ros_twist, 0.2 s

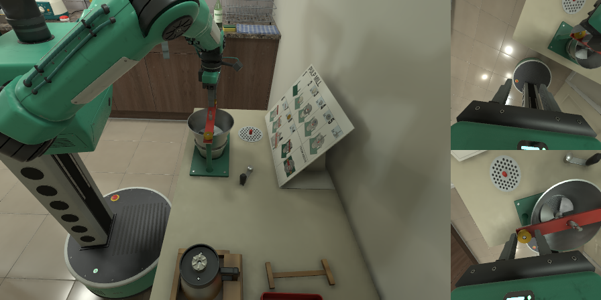R 508 68 180, 0 0 -100, -25 -97 0, 39. L 350 203 311, -1 -1 -100, 11 -99 1, 60. Base. Camera 450 -674 624, 11 72 -68, 99 -13 2

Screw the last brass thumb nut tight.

right_twist: {linear: {x: -0.004, y: 0.006, z: 0.000}, angular: {x: 0.00, y: 0.02, z: 2.07}}
right_gripper: {position: 0.039}
left_twist: {linear: {x: -0.002, y: 0.002, z: 0.000}, angular: {x: 0.00, y: 0.00, z: 0.00}}
left_gripper: {position: 0.060}
cmd_vel: {linear: {x: 0.000, y: 0.000}, angular: {z: 0.00}}
